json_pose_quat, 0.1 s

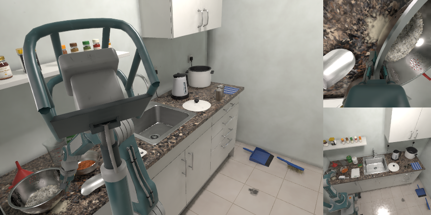R 447 81 980, 23 27 -93, 62 70 36, 5. Base. Camera -383 385 1704, 55 -72 -42, -81 -58 -7
{"arm": {"position": [0.447, 0.081, 0.980], "rotation": [0.063, 0.347, 0.920, 0.171], "gripper": 0.005}, "base": [0.000, 0.000, 0.000]}

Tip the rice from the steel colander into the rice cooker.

{"arm": {"position": [0.448, 0.077, 1.015], "rotation": [0.067, 0.350, 0.917, 0.182], "gripper": 0.000}}
